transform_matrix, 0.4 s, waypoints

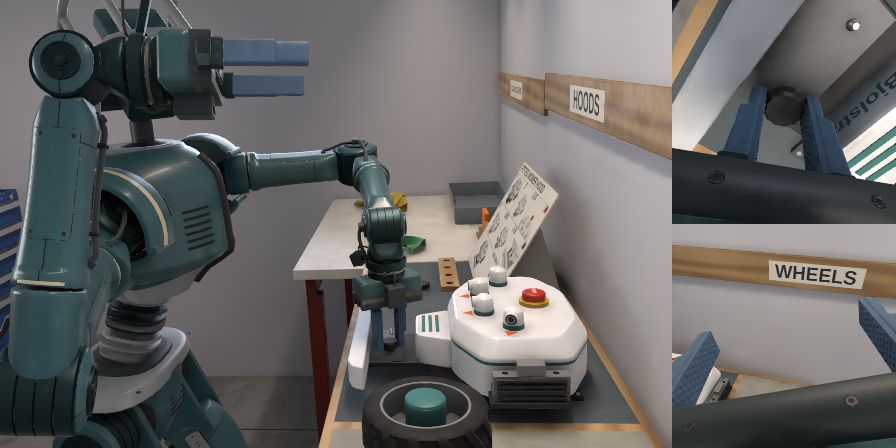R 374 -398 545, 97 22 -7, 23 -94 25, 110. L 423 12 74, -1 1 -100, 90 44 0, 28. Base. Camera 499 -1030 550, -14 96 -24, 99 13 -7
right matrix: 0.010 0.229 0.973 0.374 0.262 -0.940 0.218 -0.398 0.965 0.252 -0.070 0.545; gripper: 0.110
left matrix: -0.441 0.897 -0.007 0.423 0.897 0.441 0.006 0.012 0.009 -0.004 -1.000 0.074; gripper: 0.028
base: 0.000 0.000 0.000

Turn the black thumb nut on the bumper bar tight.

right matrix: 0.011 0.228 0.973 0.374 0.262 -0.940 0.218 -0.398 0.965 0.252 -0.070 0.545
left matrix: -0.441 0.897 -0.016 0.423 0.897 0.441 -0.003 0.012 0.005 -0.015 -1.000 0.074; gripper: 0.043
